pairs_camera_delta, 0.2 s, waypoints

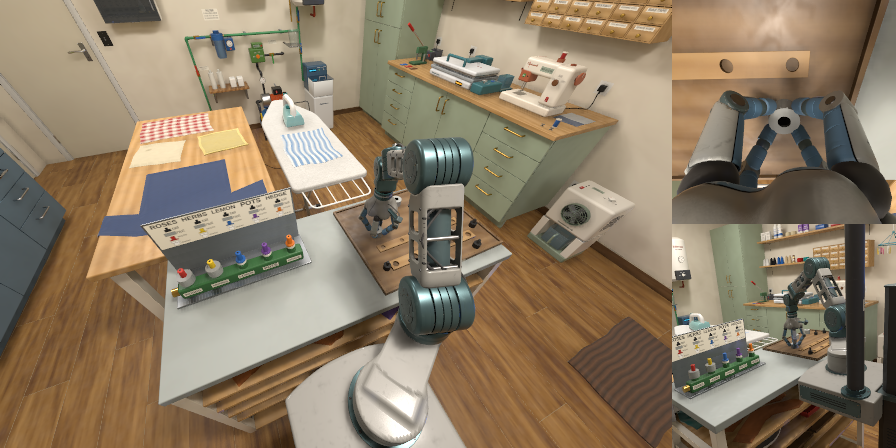R 151 19 911, 0 70 71, -93 -26 26, 35, tips 0 -26 157, 27 0 157, 0 27 157, -27 0 157. Base. Head -23 46. Camera 704, 0 -70 -72

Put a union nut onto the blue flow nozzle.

position x=+0 y=-10 z=-11 grip=-15 thumb thumb_x=+0 thumb_y=+14 thumb_z=-6 index index_x=-23 index_y=+0 index_z=-11 middle middle_x=+0 middle_y=-23 middle_z=-11 ring ring_x=+23 ring_y=+0 ring_z=-11 | base forward=+0 left=+0 turn_left=+0.0
